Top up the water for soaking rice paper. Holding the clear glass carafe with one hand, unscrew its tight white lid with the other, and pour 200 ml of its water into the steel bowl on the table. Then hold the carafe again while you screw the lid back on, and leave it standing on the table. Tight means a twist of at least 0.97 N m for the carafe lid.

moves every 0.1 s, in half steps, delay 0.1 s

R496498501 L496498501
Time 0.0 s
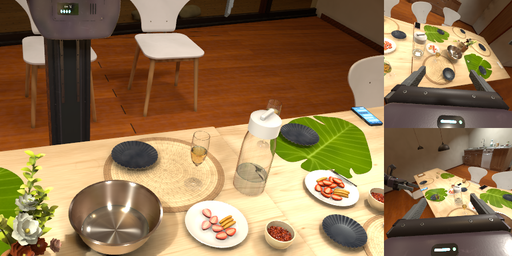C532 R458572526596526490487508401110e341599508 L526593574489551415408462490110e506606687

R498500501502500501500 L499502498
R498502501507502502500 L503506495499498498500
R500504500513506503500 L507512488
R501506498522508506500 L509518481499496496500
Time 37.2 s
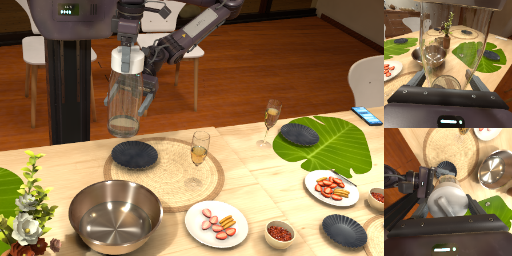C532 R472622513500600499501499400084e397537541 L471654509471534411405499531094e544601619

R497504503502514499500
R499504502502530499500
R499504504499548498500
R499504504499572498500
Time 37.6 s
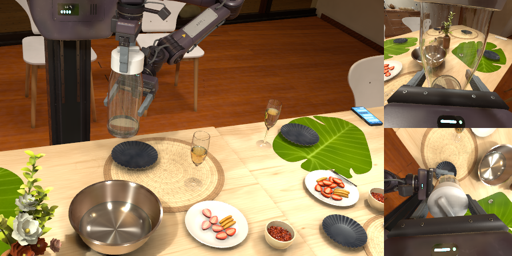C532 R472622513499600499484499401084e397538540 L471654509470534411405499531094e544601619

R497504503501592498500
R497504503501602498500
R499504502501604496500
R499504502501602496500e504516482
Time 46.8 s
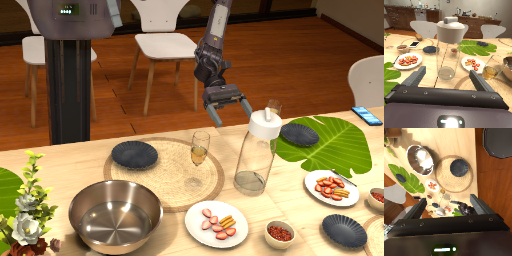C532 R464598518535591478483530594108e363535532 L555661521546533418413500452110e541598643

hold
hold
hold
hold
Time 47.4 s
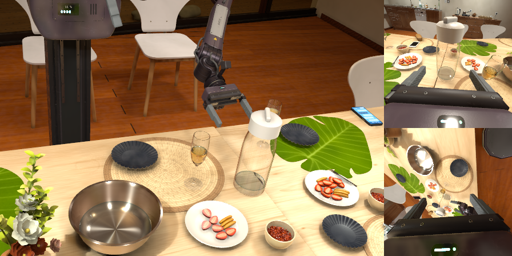C532 R464598518535591478483530594108e363535532 L555661521546533418413500452110e541598643

done
